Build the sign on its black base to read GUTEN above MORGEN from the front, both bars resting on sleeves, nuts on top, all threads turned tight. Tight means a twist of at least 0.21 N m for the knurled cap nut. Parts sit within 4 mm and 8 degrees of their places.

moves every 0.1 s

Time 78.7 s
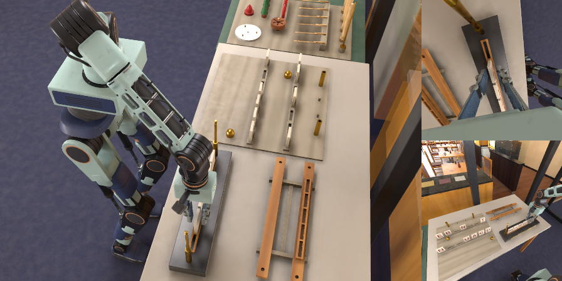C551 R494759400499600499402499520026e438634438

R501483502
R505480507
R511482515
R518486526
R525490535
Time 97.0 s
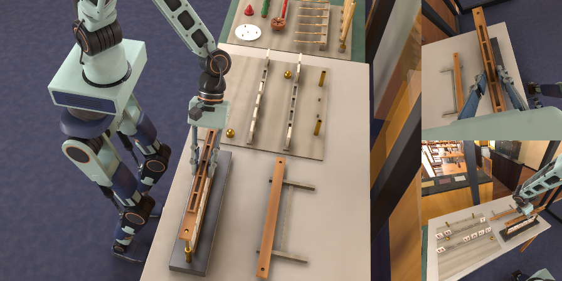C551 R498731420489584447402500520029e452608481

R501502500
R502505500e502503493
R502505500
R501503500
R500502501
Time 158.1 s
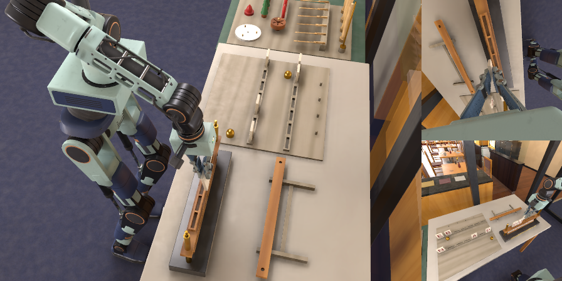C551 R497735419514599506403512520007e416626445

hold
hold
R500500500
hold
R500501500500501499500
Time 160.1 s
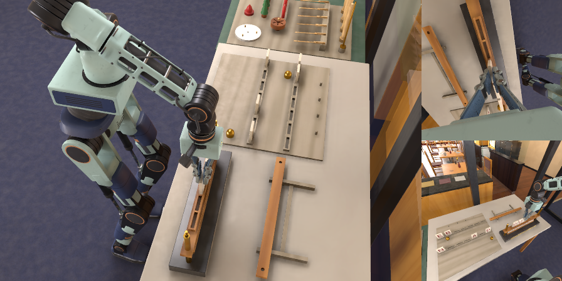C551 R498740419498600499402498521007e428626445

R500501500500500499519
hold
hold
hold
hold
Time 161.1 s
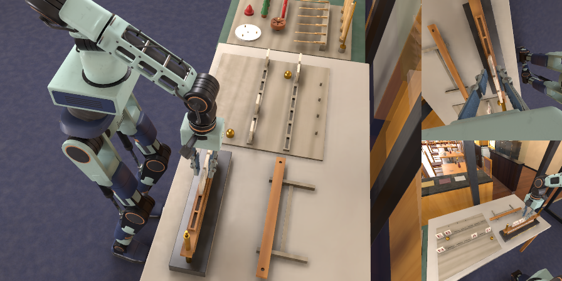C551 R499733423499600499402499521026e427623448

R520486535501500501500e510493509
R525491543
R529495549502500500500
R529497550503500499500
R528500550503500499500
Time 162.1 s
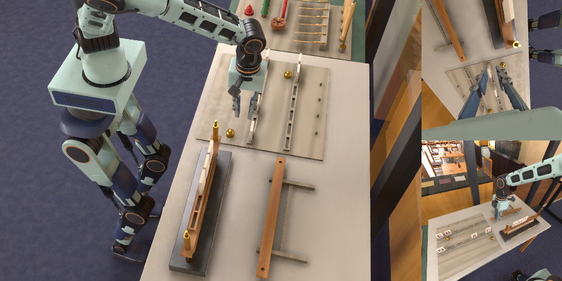C551 R529732473500600506402499521026e451621456

R529508550503500499500
R529509549503500499500
R528509548502501499500e533513509
R528509549502501499500
R528510548503500498500
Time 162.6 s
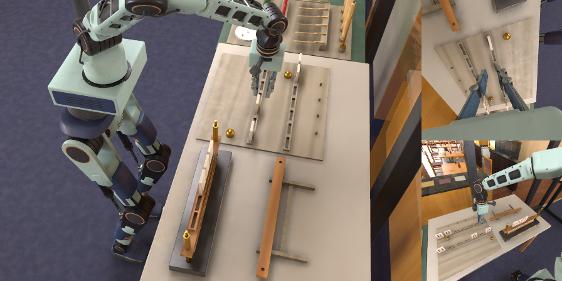C551 R544736497501600509402499522026e470627462

R529511549
R528511548502500499500
R528511548503500499500
R529511548503500498500
R529511547503500498500e530522523
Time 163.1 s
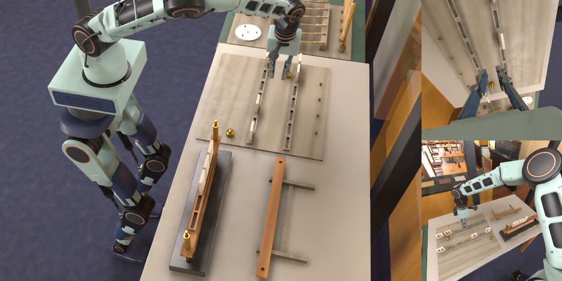C551 R562743526503599514402500521026e489637473

R528511548e529524525
R529511548502501499500
R529511548503501498500
R529512548503500498500
R529512547
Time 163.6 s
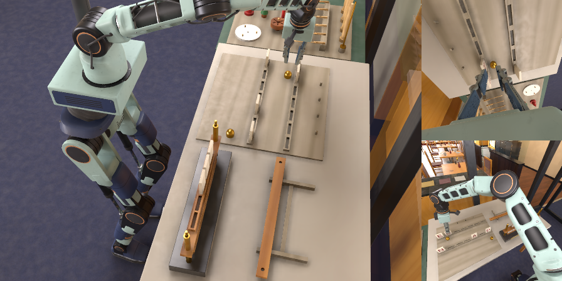C551 R577749552504598519402500522026e505652490

R529513545501500498500
R525516540
R520517531
R512510517
hold
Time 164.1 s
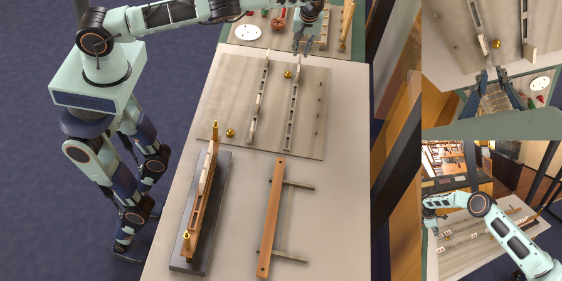C551 R588755569505598519402500522026e512667510

R501499498501500499500
hold
hold
R501508501
R501516501
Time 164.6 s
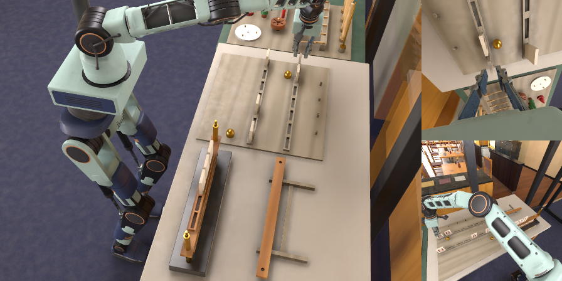C551 R588758568505598520402501521026e512667509

R501520500
R500518500
R500511500
hold
R500501500
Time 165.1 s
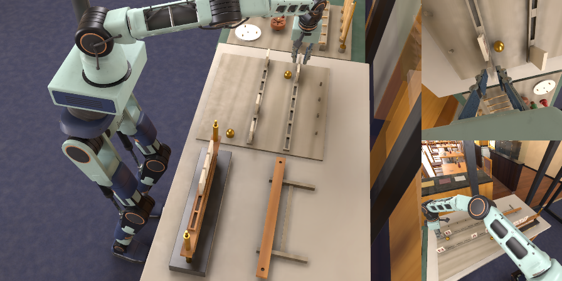C551 R588764569505598520402501521026e513671510

hold
hold
hold
R500500500500500500474
hold
hold
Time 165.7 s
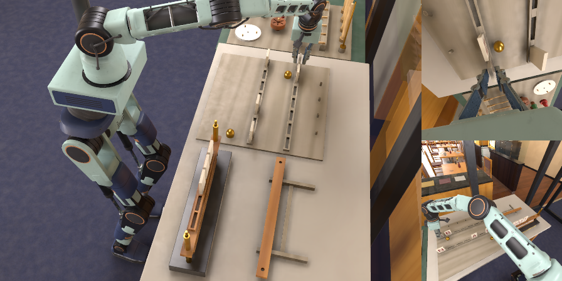C551 R588764569505598520402501521020e513671510

hold
hold
hold
R500494500e499499496
R500485500
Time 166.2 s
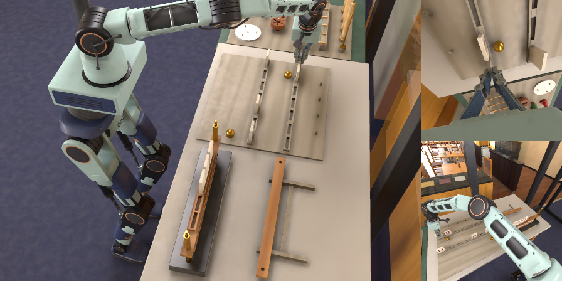C551 R588763569505598520402501521007e513671509

R499471499
R498457500
R496449497
R491447492500500500500
R485451481501500499500
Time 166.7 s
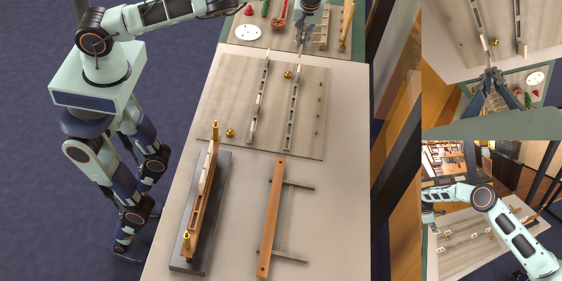C551 R586741567506598520402502522007e509658506

R480460470e481464464
R476469461e477467459
R474478455500500500500e474469458
R474485452500499500500
R474490450501499500500
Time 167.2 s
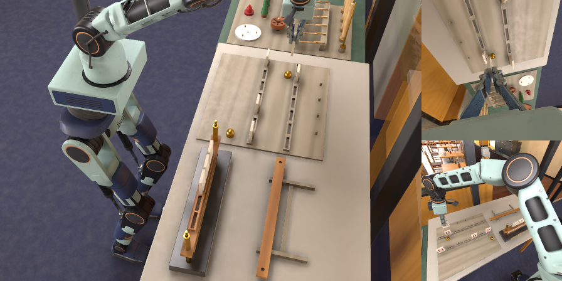C551 R573725546509598520402504522007e495639485

R475493450501500500500
R476495449501500500500
R476496449500499499500
R476498448e466489468
R476498448500500500500
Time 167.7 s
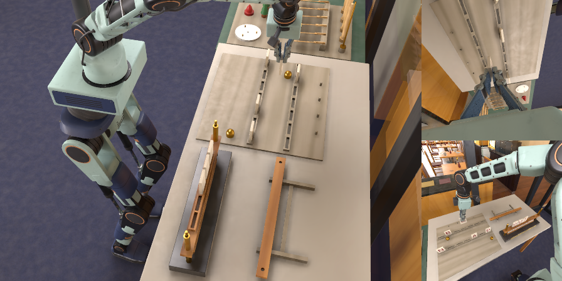C551 R559723519511597521402506521007e477629467

R477499448501500500500
R478499449
R478500448500500499500
R478501448500500499500
R477501447500499499500e467503477
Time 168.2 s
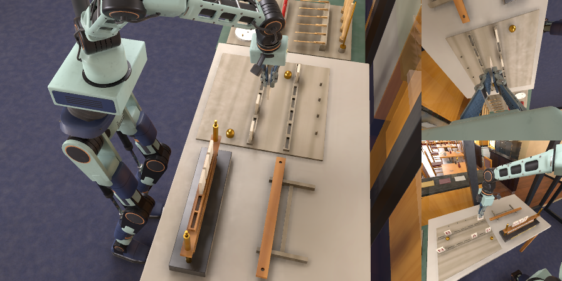C551 R546723491512597523403507521007e458626454

R478501447
R478501447501500499500
R478502449
R478502448500500499500
R478502447
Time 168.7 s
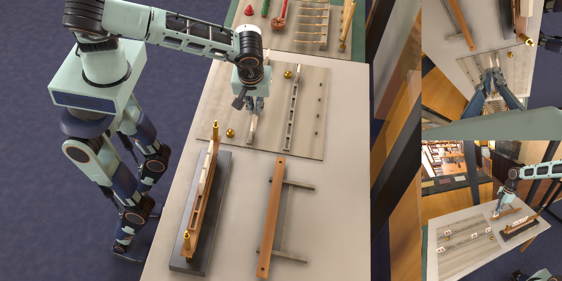C551 R534724462514596524403509521007e441629444

R478503448500500499500
R478503449
R477503448500500499500e477515485
R476504448500500499500
R476505449
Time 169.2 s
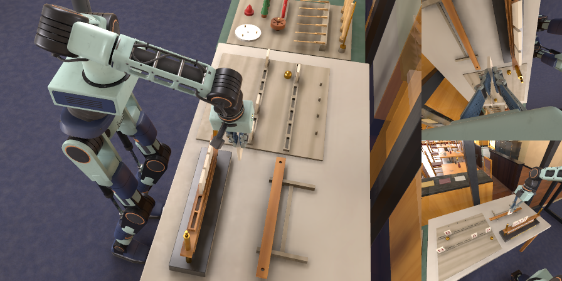C551 R522725437515596525403510521007e427636436

R474506450500500499500
R472508452
R469510456500500499500
R464513461
R462517472
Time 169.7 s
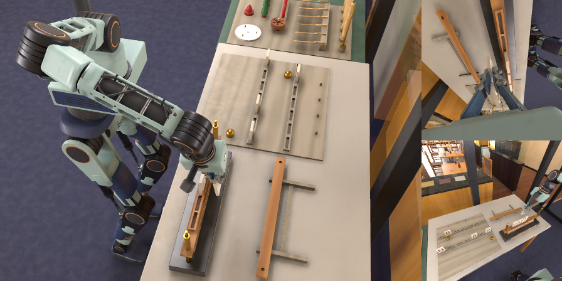C551 R504730410517595526403512520007e417643432

R463518486500500500500e473509498
R473514496
R487507500
hold
hold
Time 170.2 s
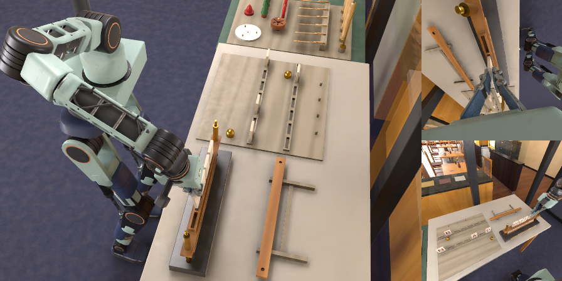C551 R493736407517595527403512520007e408646431

hold
R500503499
R501506499499500499500
R500505500
R498502500
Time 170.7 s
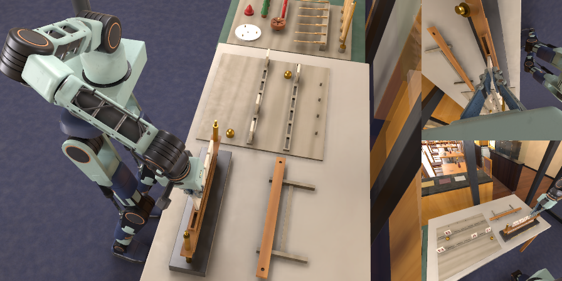C551 R493738406518595526403513520007e408646431

R498501499
R499501499
R500502499500500502500
R502502500498500505500
R504503501497500508500
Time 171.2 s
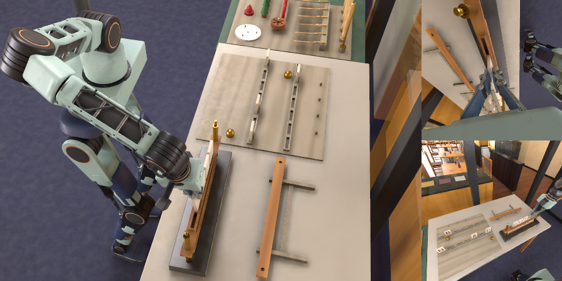C551 R493738406515596525403510520007e410646431

R505504502496500509500
R505505502497500508500
R504504502497500506500
hold
hold
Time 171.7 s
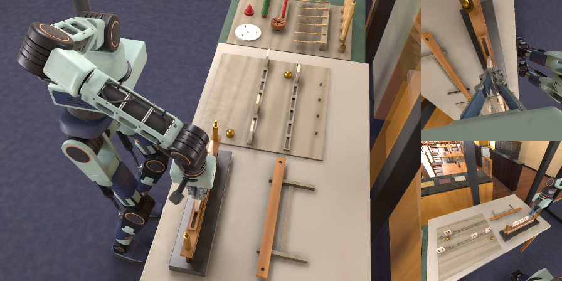C551 R495740407503598520402499520007e419643431

hold
R500500500501500500519
hold
hold
hold
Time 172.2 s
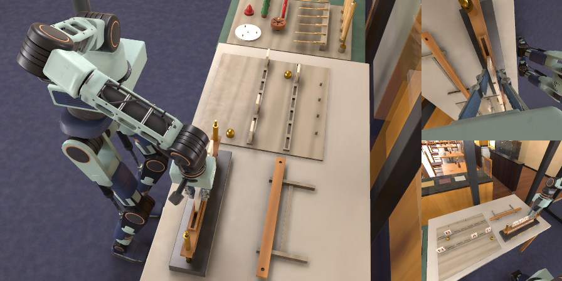C551 R495740407503598521402499520026e419643431

hold
hold
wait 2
R500490500
R501480502
R507477513
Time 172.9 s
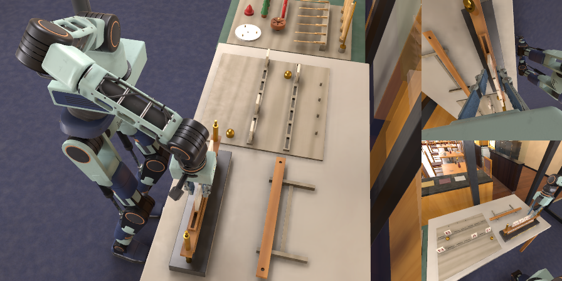C551 R495735408503598520402499520026e419641432

R514480527
R520486539499500501500
R523490547e511484512
R524495550499500500500e512486511
R523498551499500500500e515486512
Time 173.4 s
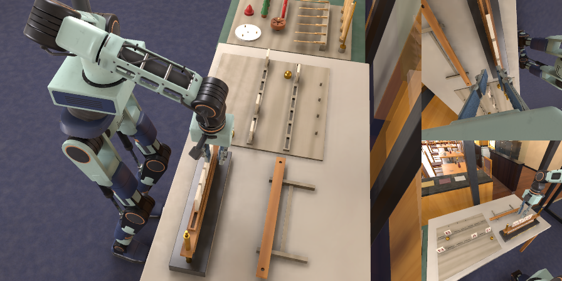C551 R507729431503598518402499520026e424632439

R523500550498500500500e518486513
R522502551498500500500e521488513
R522503553498500501500e524489513
R521504552
R520506551499500500500
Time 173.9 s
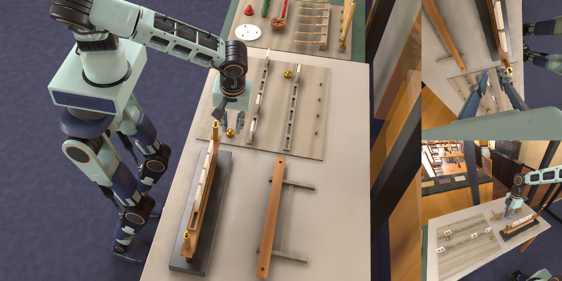C551 R519731458502599514402499520026e437626446

R520507552498500500500
R520507553498500500500
R519508552498500500500e531498515
R518509552
R518509552499500500500
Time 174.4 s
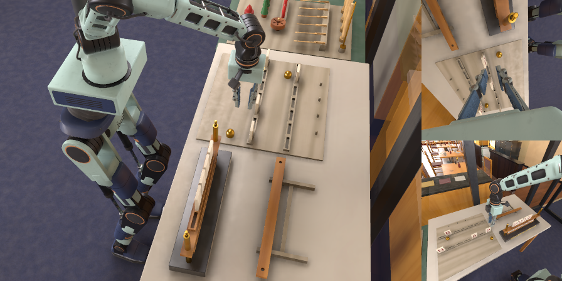C551 R529735484501600510402499521026e454623455

R518509552498500500500
R517510553498500500500
R517510552498501500500e535507523
R517510553498501500500e535509525
R516510553498500500500e534509528
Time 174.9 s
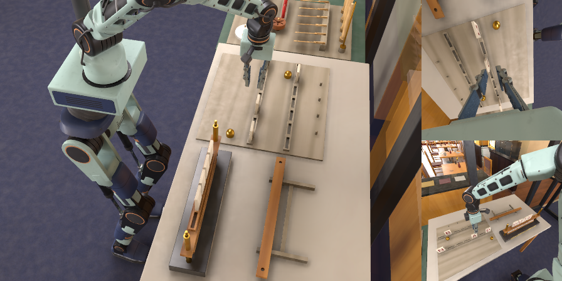C551 R540741515501600505402500522026e474626468

R515509554498500500500e533511531
R515509553498500500500e531512532
R514510553498500499500e530514534
R514510553498500499500
R515510554498500500500
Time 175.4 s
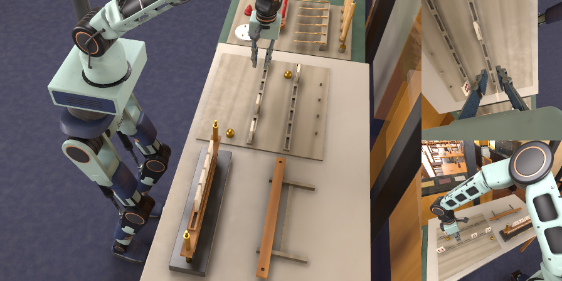C551 R548746544500600501402500522026e492634486

R515510553
R514511552499500500500
R515514551499500499500e520526540
R515517548499500499500e518529538
R513517535
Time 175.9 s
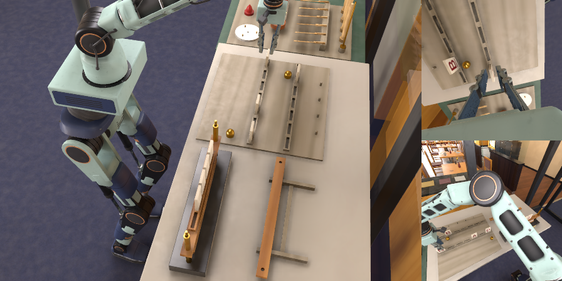C551 R557753571500600498402500522026e505648509

R510514523
R506508511
R502503504
R500500500
hold
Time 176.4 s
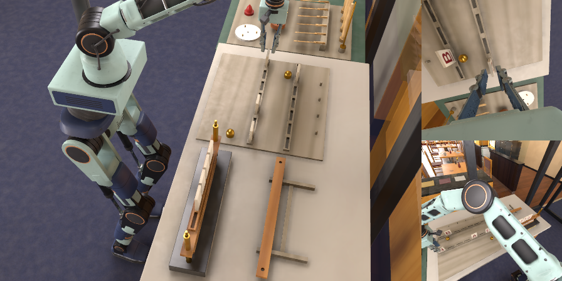C551 R559756575500600498402501522026e507653514

hold
hold
R500508500
R500515500
R500519500
R500517500
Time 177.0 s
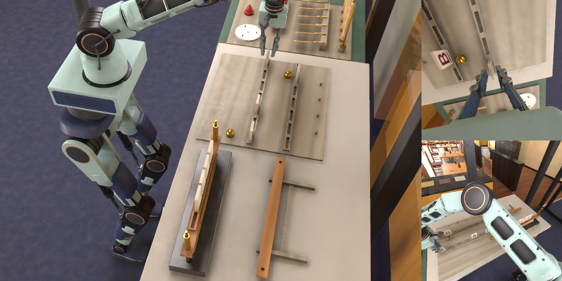C551 R559761575500600499402501521026e508655515

R500511500
hold
hold
hold
R500500500500500500474
hold
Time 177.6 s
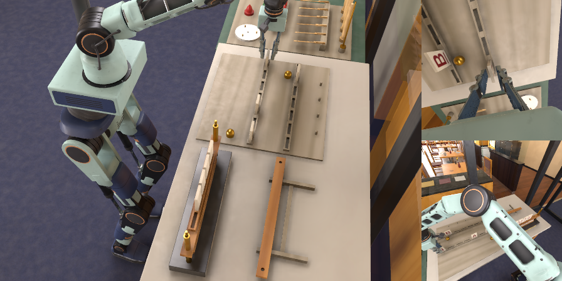C551 R559764575501600499402501521026e508657515

hold
hold
hold
hold
R500498499
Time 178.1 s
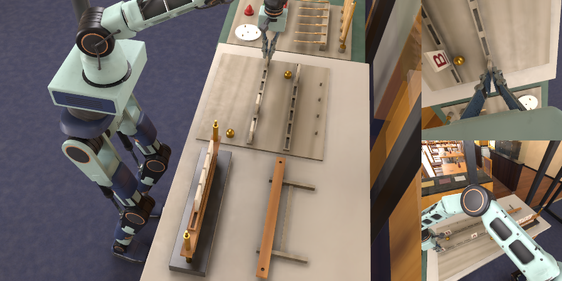C551 R559764575501600499402501521007e508657515

R500491497
R498483493
R494480479
R490481466500500500500e490477470
R488482455e486475461
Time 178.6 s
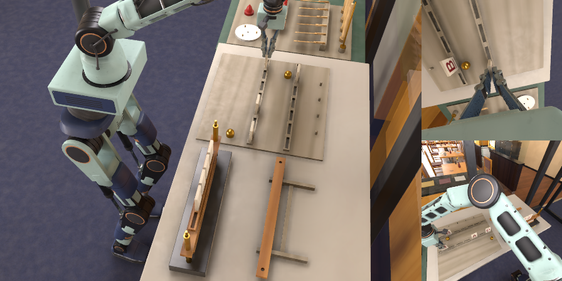C551 R557756567501600499402502522007e505648507

R487482450500500500500e482473460
R486483449500500500500
R485485448500500500500
R485485447500500500500
R485485446500500499500
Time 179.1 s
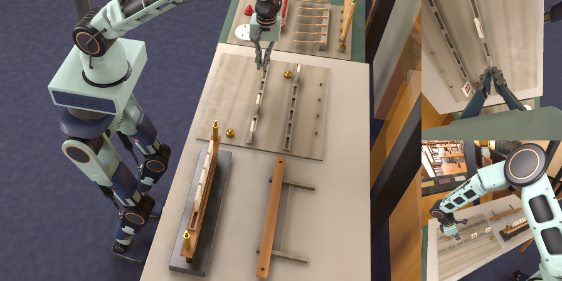C551 R549748542503600499402503522007e492633487

R485487448e470482467
R486488448500500500500
R486488447501500499500
R485488446
R485488447500500499500
